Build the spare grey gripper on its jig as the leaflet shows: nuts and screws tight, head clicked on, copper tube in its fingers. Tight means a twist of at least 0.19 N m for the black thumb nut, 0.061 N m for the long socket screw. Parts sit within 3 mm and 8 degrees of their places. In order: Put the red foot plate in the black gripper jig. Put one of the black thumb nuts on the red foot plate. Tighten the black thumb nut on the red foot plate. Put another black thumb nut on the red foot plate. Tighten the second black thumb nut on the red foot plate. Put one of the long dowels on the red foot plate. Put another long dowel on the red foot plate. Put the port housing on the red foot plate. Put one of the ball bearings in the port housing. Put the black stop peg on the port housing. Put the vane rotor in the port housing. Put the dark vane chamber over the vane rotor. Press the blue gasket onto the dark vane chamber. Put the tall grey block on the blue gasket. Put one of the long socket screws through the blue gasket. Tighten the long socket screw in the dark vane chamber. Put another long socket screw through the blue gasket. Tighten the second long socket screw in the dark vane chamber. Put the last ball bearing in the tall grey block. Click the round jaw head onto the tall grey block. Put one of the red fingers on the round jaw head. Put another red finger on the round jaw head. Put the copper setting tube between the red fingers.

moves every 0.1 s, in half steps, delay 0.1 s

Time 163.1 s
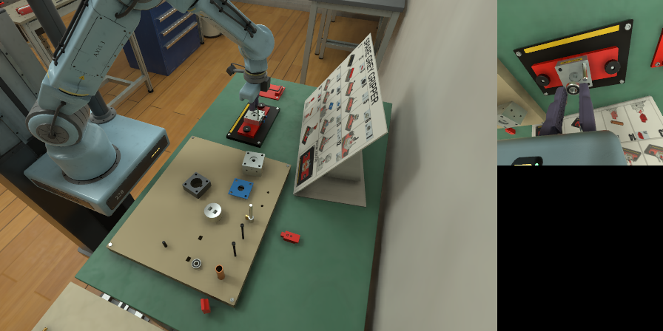C551 R502641430499600500538500592021e449538396

hold
hold
hold
R502508499
R502516499
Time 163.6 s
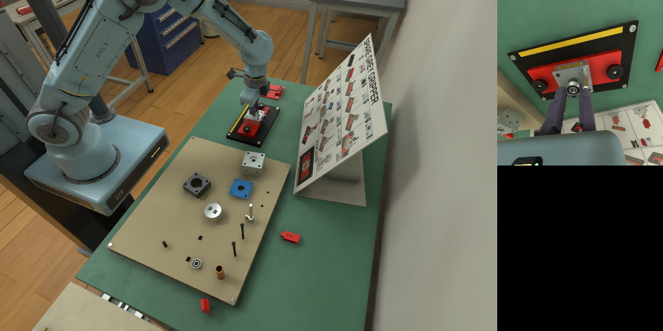C551 R502643430499600500538500592021e450539397

R500518500500498500500
R500516500
R500510500
hold
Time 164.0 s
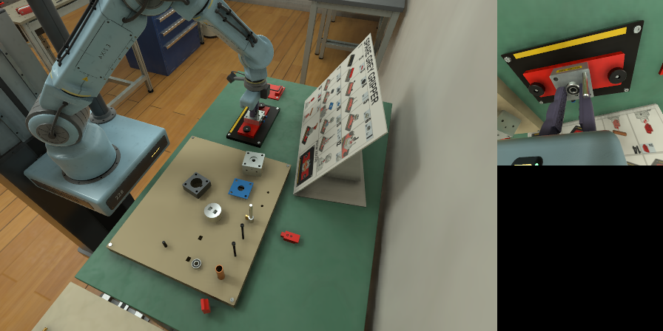C551 R502647430499600500538500593021e451541397

hold
R500502500500500500515
R500502500500500500508
hold
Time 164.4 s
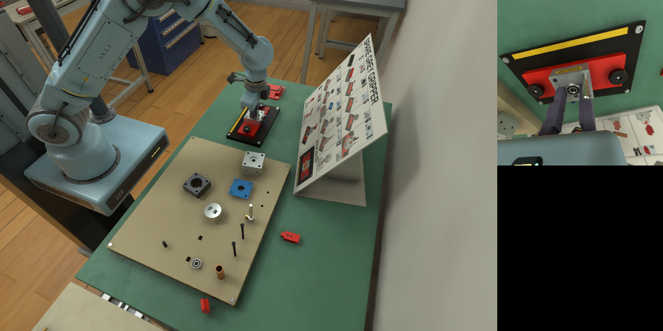C551 R502647430499600500538500593023e451541397

hold
hold
R501500502
R501494502
R500468500
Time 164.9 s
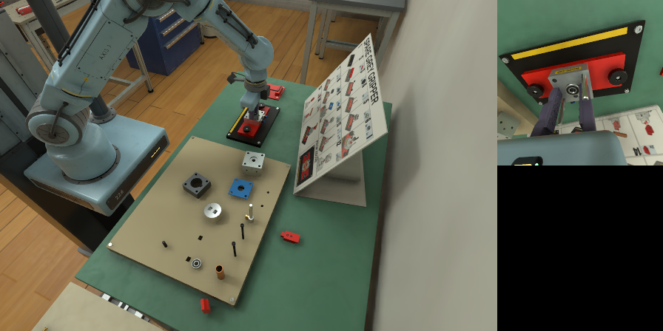C551 R502647430499600500538500593029e451541397

R495442489
R482438461500504500500
R470448434500506500500
R460472416500506500500
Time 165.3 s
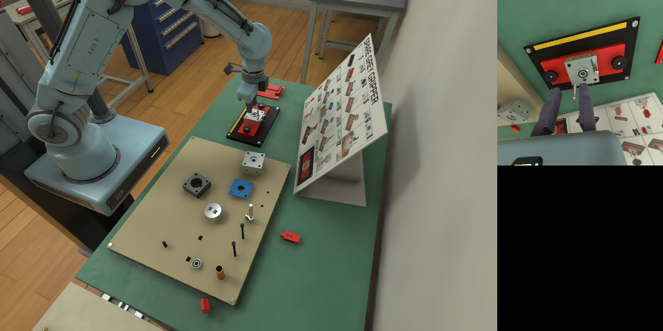C551 R500636425499600500539500592029e446535394

R456492409500506500495
R454502403501506502500
R454502403501506502500
R457502404498506501500
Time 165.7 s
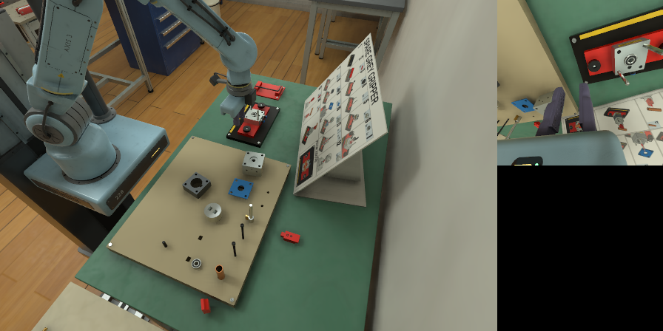C551 R490634404499600501543500590024e436527384

R456502402498506501500e463480455
R454500403500506500500e463482453
R455502405500506500500
R456502407500508500500
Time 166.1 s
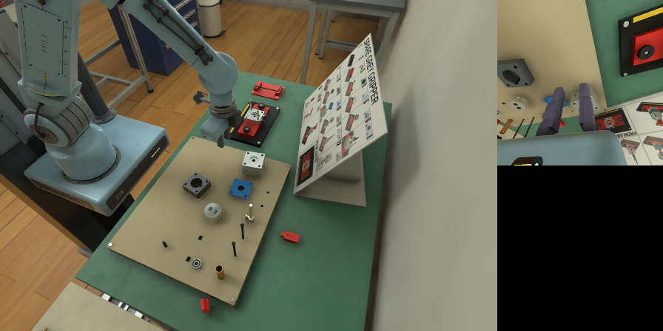C551 R481634383500600500547500588024e428523374

R455502405498508501500
R455502405498506501500
R455502405501506502500
R456502402501506502500
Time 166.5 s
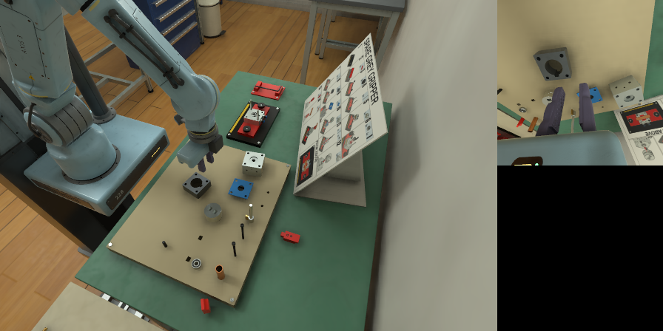C551 R471634362499600500552500585024e421520366

R456502407500506500500
R455502405498506501500
R454500403498506501500
R456502402500506500500
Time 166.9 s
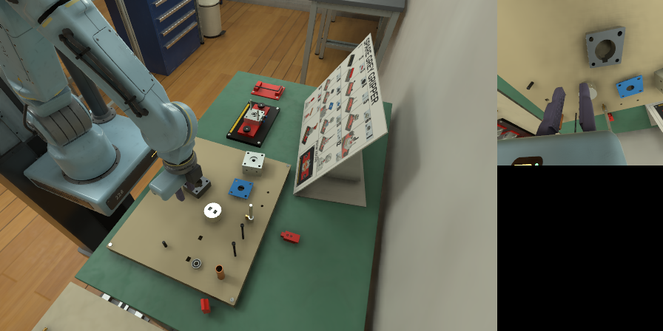C551 R461635341499600500556500583024e415519358

R456504409500506500500
R460514416498506501500
R466526429498506501500
R480532454
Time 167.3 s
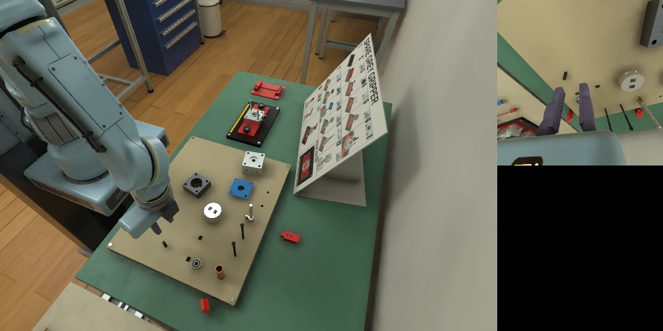C551 R452637321499600500559500580024e411521349

R493532483
R499520496
R499508498
hold
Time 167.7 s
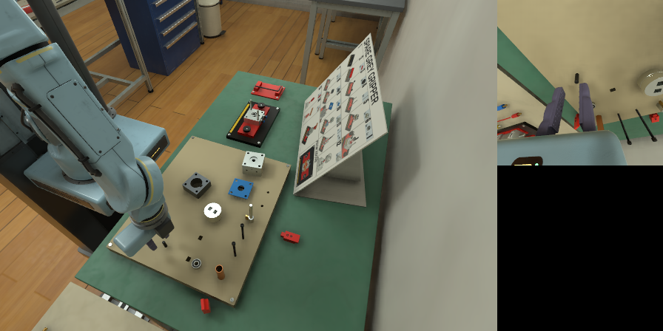C551 R450643317499600500560500580024e413524343

hold
hold
R500516500500500500491
R500530500
R499528498
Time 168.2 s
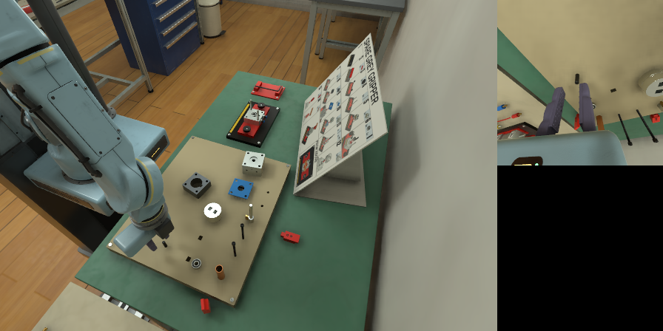C551 R450644317499600500560501580023e414525343

R498518499
R498510499
R500504500
hold
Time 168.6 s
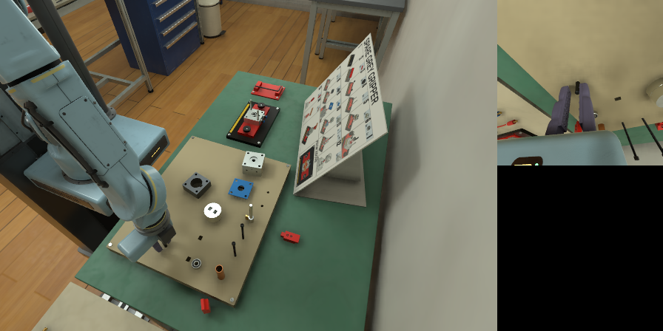C551 R450649317499600500560500580015e416527340

R500500500
R500500500502500499485
hold
hold
hold
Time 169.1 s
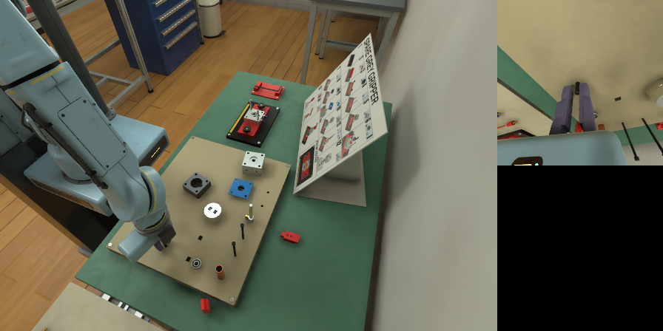C551 R450649317499600501560500580007e416527340

hold
hold
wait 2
R501470502
R505440509
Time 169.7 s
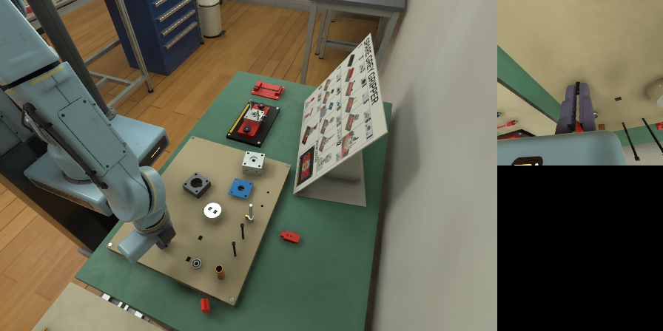C551 R450649317499600501560500580006e416527340

R515428529500504500500
R527434550500508500500e475468556
R539452574500510500500e489476553
R543476587500512500500
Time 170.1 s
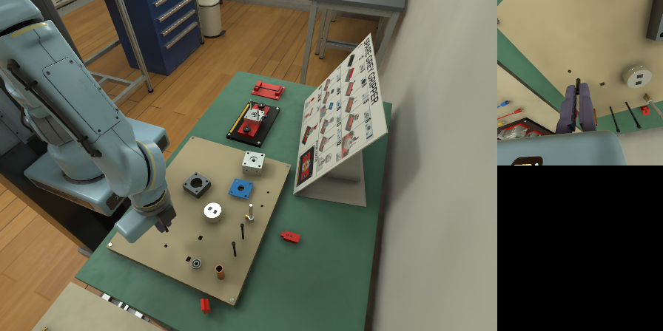C551 R453634323500600500563500578006e410520350

R548488592500514500500
R548488592500512500500
R549488594502512499500
R549490594502512499500
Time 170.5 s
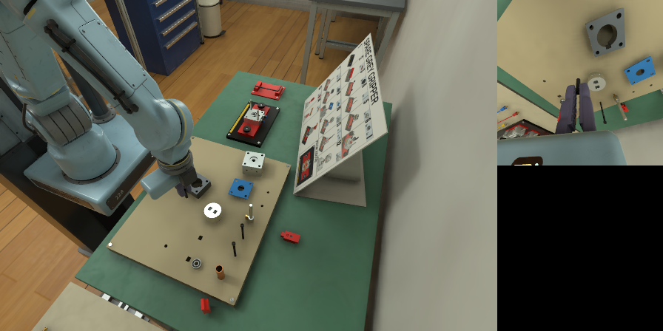C551 R463630343499600500570501572006e412518360

R548490592500514500500
R548490592500514500500
R546490591502512499500
R546490593502512499500
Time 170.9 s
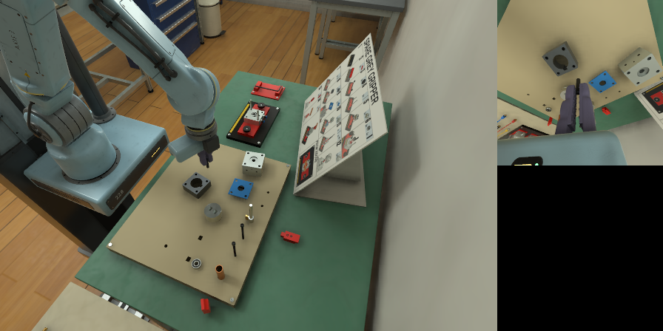C551 R474628363499600500577501564006e417518369

R549490594500512500500
R551490593500512500500
R548490592502512499500
R546490593502512499500
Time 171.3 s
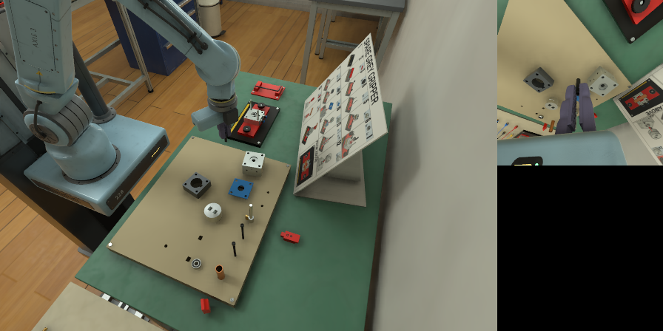C551 R484626384499600500583501556006e424520377

R547490595500512500500
R548490592500512500500
R548490592502514499500e537524535
R546494591502514499500e539528534
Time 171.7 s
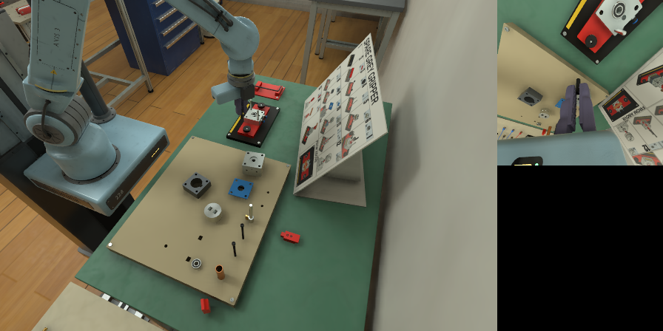C551 R494623405499600500588501548006e431524386

R544512583500512500500
R539536574499510498500
R525558549499506498500
R512568526
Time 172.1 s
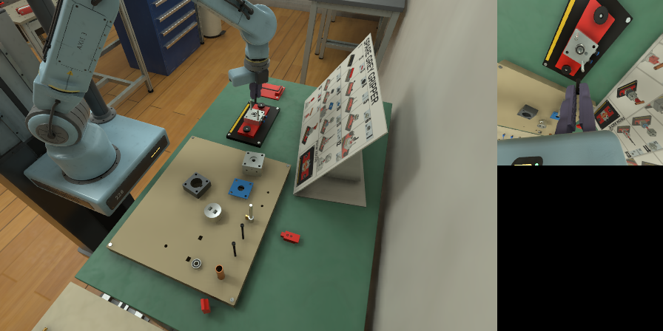C551 R504626423499600500592501539006e441532395

R505558509
R501540502
R499520498
R501508498
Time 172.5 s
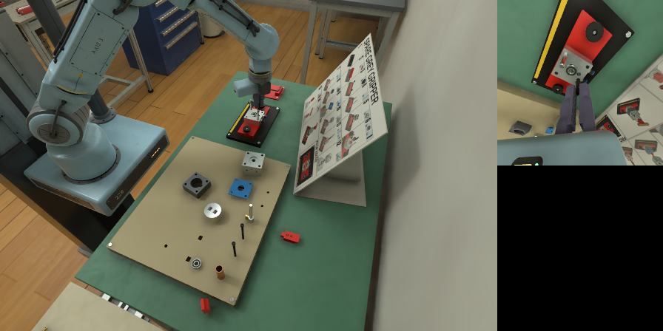C551 R505638427499600500592501538006e447538398

R500504500
hold
R500500500
hold
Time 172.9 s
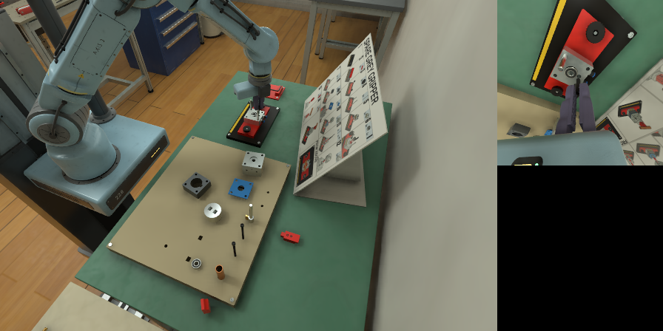C551 R506640427499600500592501539006e448538398

hold
R499502502
R500506506502500499500
R499508504
R500508500
R501508496
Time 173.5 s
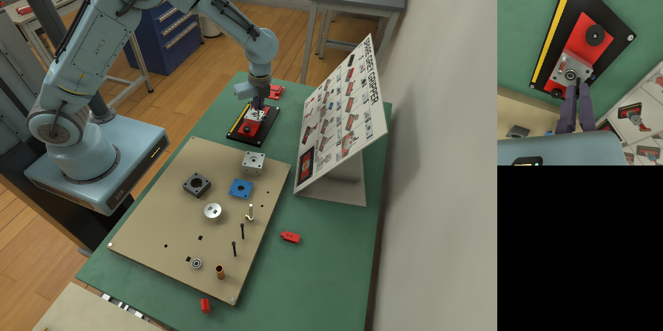C551 R505641427499600501592500539006e448539398

R500510494
R501516496
R500522500
R501518502
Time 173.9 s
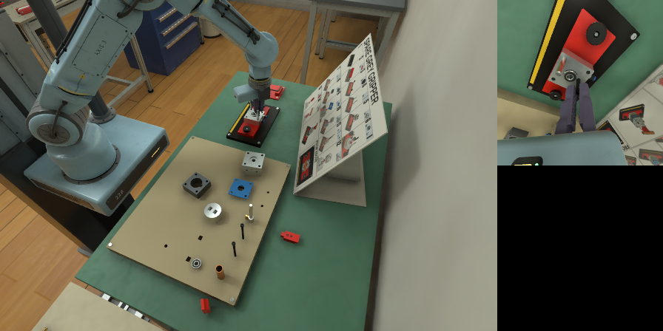C551 R506643427500600501592500539006e449540398

hold
hold
R500502500500500500514
R500502500500500500508
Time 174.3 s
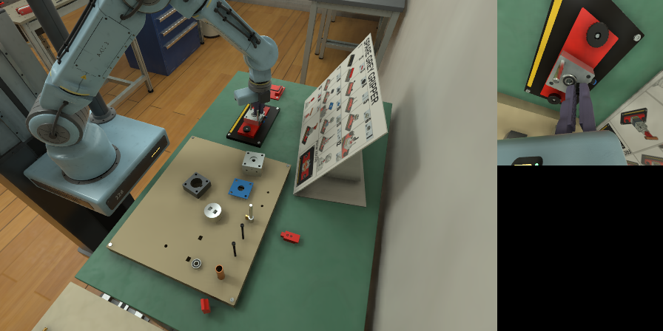C551 R506645427499600501592500538006e450541399

hold
hold
hold
R504498501
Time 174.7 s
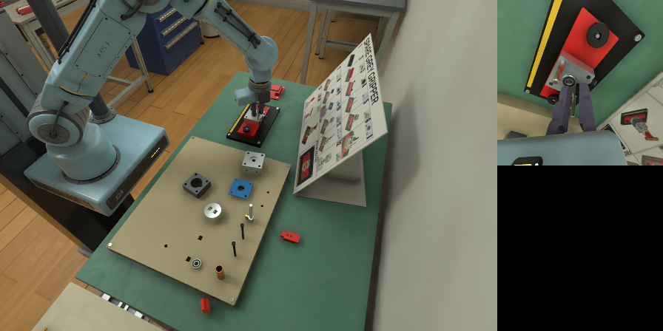C551 R506645427499600501592500538014e450541399

R507492502
R505468503
R502440499
R498418486
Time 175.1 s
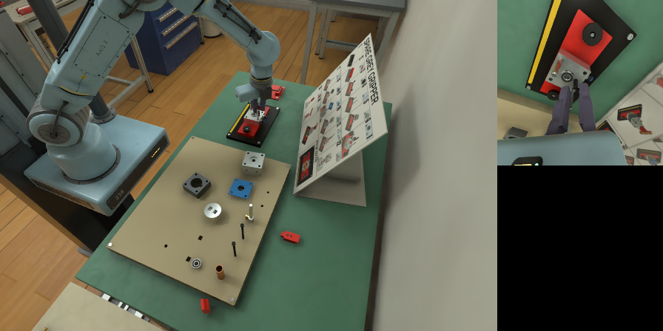C551 R507640427499600501592500538014e449540399

R497414468
R496430439
R495456414
R494482397
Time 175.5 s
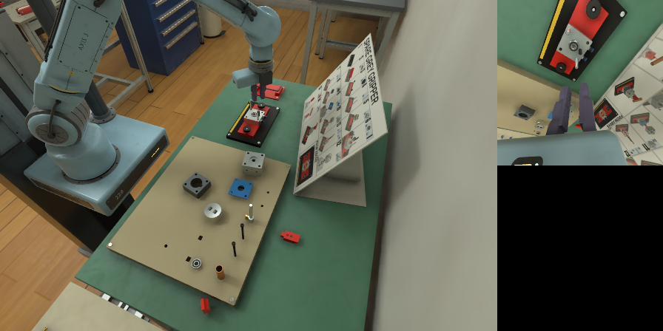C551 R506624417500600501592500539014e441532393

R491494394
R492500396e488490447
R494500395e488492447
R493500393e490496453
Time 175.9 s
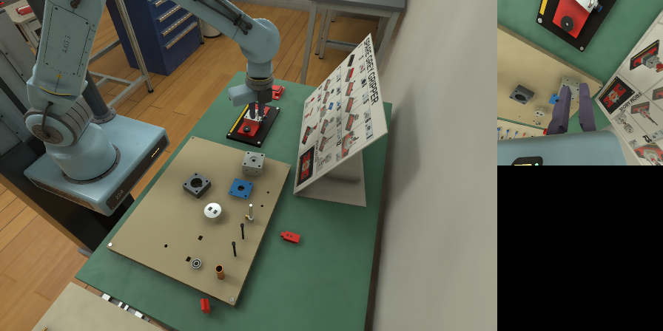C551 R505622394500600501592500539014e437528382

R492500396e489496455
R492500396498500501500
R493500392
R492500396
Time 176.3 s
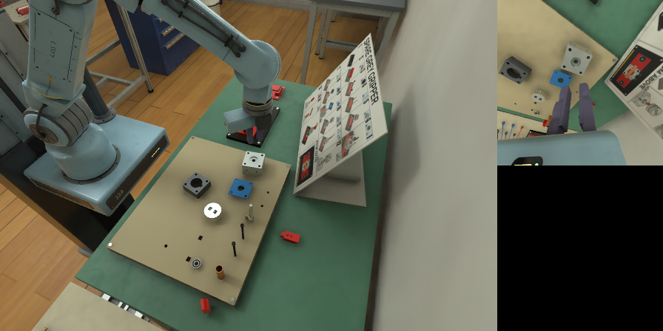C551 R503622371500600501592500539014e435527372

R493500398
R493498393
R494502395
R493514406
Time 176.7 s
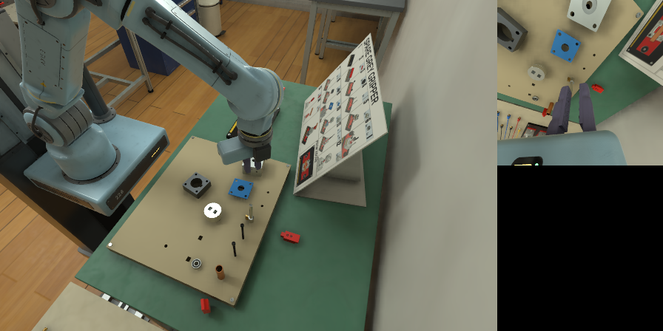C551 R502622348500600501592500539014e434528362

R495524420
R496532451
R498530480498500501500
R499520496
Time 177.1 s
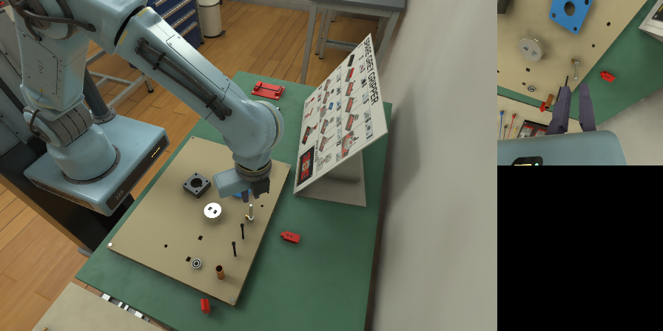C551 R501628333500600501592500539014e435532354

R500510500
R500502500
hold
hold
R500518500
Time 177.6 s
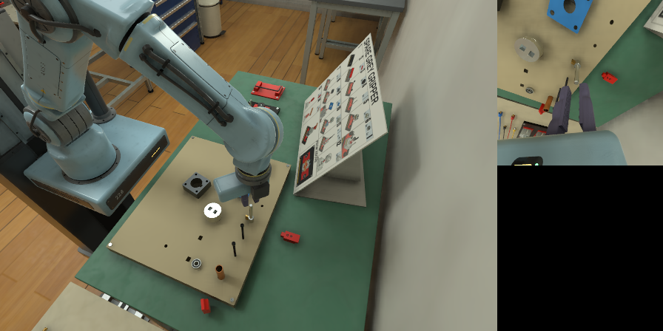C551 R501630333499600500592501539014e436533353

R498536501
R498538501
R496528501
R498514499
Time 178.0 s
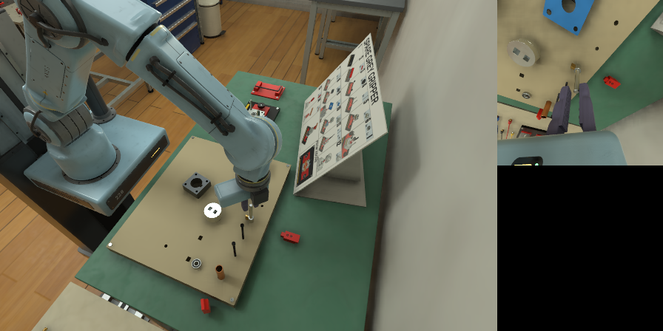C551 R500636333499600500592501539014e439535352

R499506498
hold
hold
R500500500500500500486
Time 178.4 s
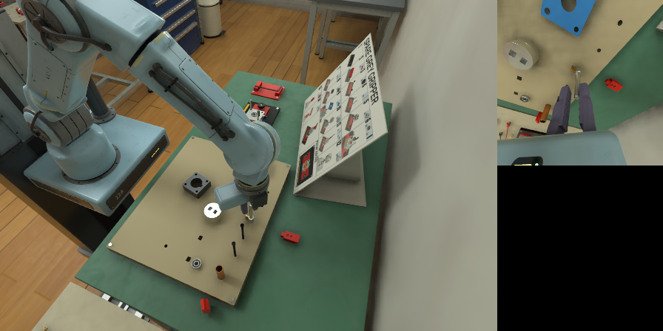C551 R500638333499600500592500539014e439536352

hold
hold
hold
hold
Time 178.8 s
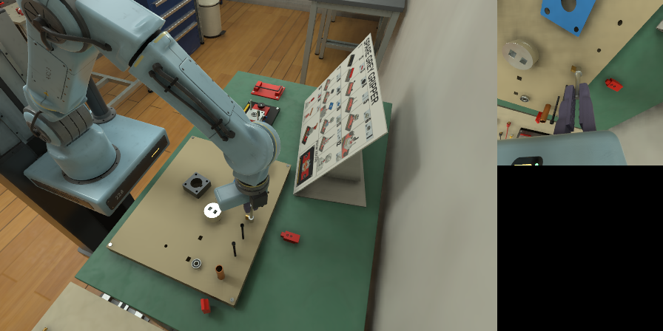C551 R500638333499600500592500539007e439536352

hold
R501472502
R500442508e473478508
R500424529
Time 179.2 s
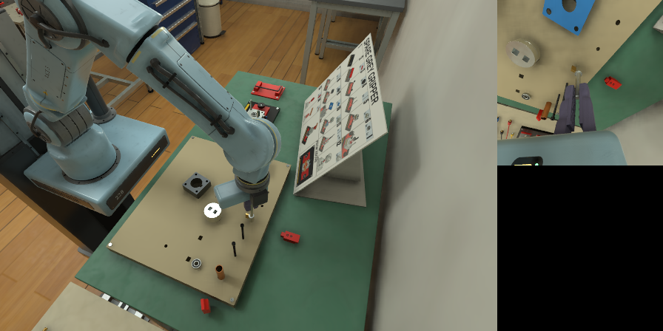C551 R500634333499600500592501539007e438535352

R502428548
R503444574
R503466593
R502482599
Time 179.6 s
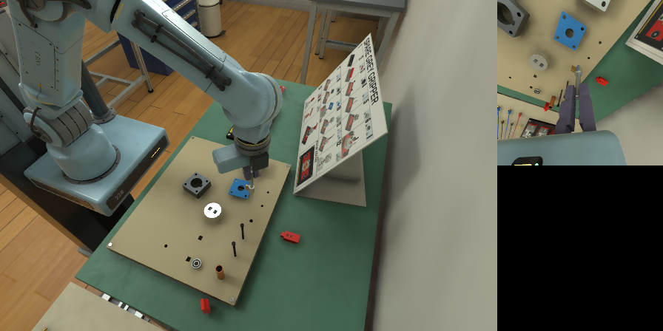C551 R500620346499600500592501539007e432528359

R503486599
R503486601
R503486601502500499500
R503486601
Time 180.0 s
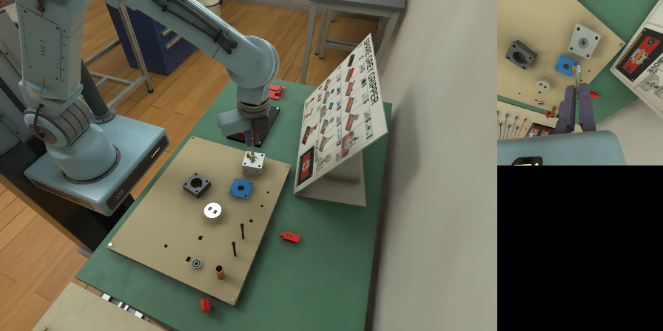C551 R501617368499600500592501539007e431525370

R503486599
R504486599500498500500
R504486603
R503486601
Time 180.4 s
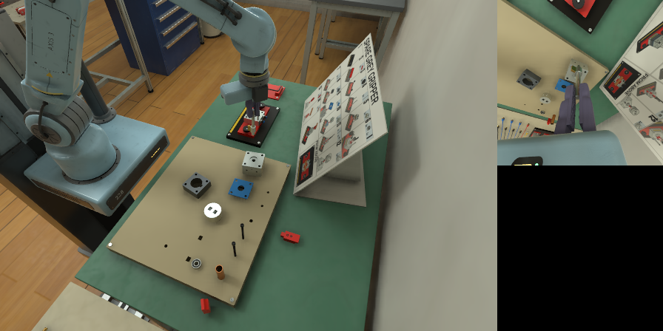C551 R501613391499600500592501539007e430524379

R504486597
R503486599
R503492599
R503512593e522516531
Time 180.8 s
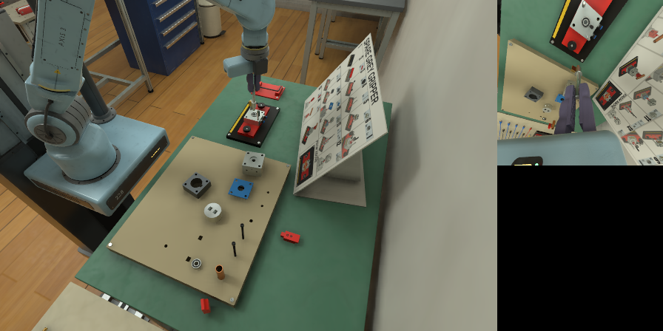C551 R502610413499600500592501539007e432525388

R503534579e529522529
R503556551
R502566527
R501558510
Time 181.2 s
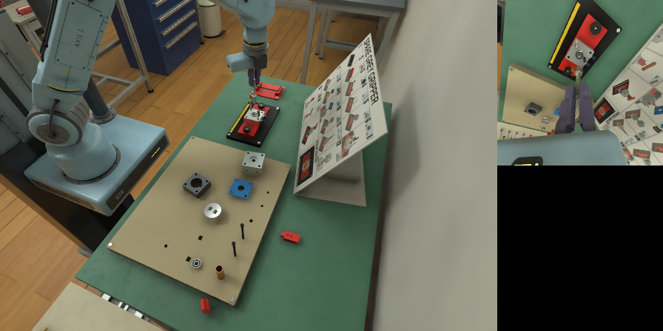C551 R502619427499600500592501539007e437529395

R501538502
R498518499
R499508498
hold
